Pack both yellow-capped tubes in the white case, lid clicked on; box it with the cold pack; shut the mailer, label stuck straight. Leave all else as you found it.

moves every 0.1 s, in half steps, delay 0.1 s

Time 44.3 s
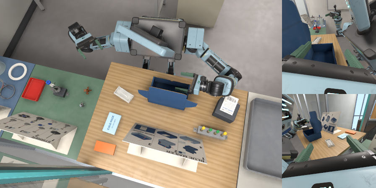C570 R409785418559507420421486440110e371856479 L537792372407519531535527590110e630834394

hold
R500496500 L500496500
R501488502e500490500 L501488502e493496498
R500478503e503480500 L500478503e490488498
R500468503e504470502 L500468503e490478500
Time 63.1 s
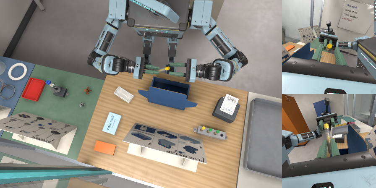C570 R509760373598511486486500401014e409804417 L525751372401506512512498599038e628794405

R449510495507494546500 L583542424512460467500
R441512489508492551500 L574548413512458467500
R442512486508492553500 L572550405512458467500
R443512487508494553500 L567550399509456467500
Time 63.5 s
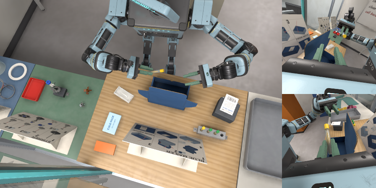C570 R498762372591541492490501400014e404789415 L543760356405528485482491598034e639785413

R443510487509496552500 L561550395507456468500
R440510487512496552500 L559552395509456470500
R439508488512498552500 L557558396509454470500
R435508494513500551500e515430496 L559568408511454470500
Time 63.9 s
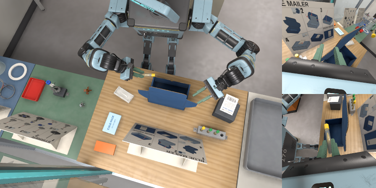C570 R485764369568573500493506400014e405773412 L557771333423550460450492586034e638780411

R432508499516504551500e505422506 L561580426516454472500
R426518504517510546500e485428520 L555590444517456476500
R415534510516518539500e464446535 L543602454516460479500e494506492
R412548513509524524500e441468551 L526586463514470483500e482508481
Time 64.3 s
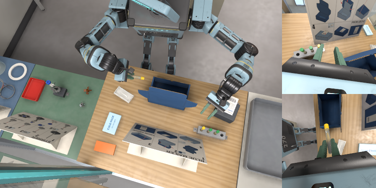C570 R470767369537592509486515402014e406757413 L570788316452569445423497564034e634779407

R418570513499528506500e420512560 L507564471511482488500
R430582509489528493500e412544567 L495536481506490495500
R439592504483526486500e418566573
R447594502479524481500e424572581 L499502498
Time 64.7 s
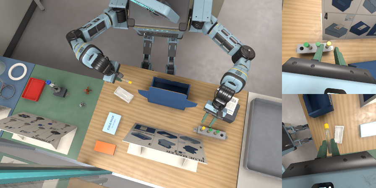C570 R452781372531595502466514407014e390758426 L573802310467577445414499551034e631781404

R453596500477524478500e435570585
R462594495477522478500
R471596493478520479500
R482580491480516482500
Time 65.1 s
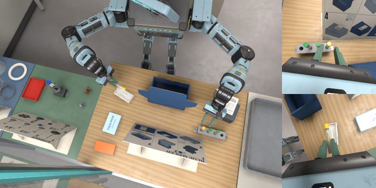C570 R442802371543588480451505413014e376773444 L573803310468577445413500550034e630781403

R492558494485512489500
R499534496492508494500
hold
R500504500499500498500
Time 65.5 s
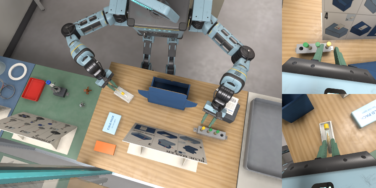C570 R439815370549581466443500418014e372779453 L573802310468577445414500550034e630781403

R500500500
hold
R508506494 L499506496
R519516485 L494518487
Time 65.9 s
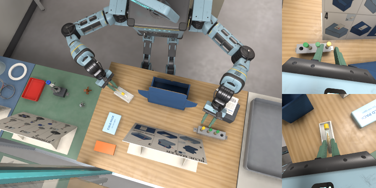C570 R439816370549580466443500418014e371779453 L573802310468577445414500550034e630781403

R523526478501502502500 L489526480
R523528478 L489526480
R519526485 L490524482
R511522491 L492522484
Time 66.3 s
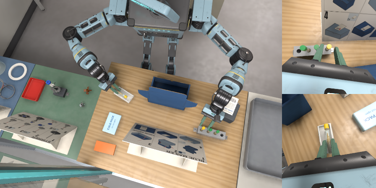C570 R444821366548581466443500418014e374782448 L571807306468577445414499550034e628783401

R506522495 L491516489499500498466
R502522499
R500516500500500500511
hold
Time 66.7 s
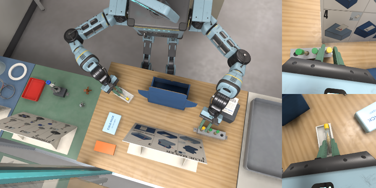C570 R445826364548581466443500418014e375784446 L570811304468577445414500550019e625784400

hold
hold
hold
hold
R501472502497500497514 L500476500
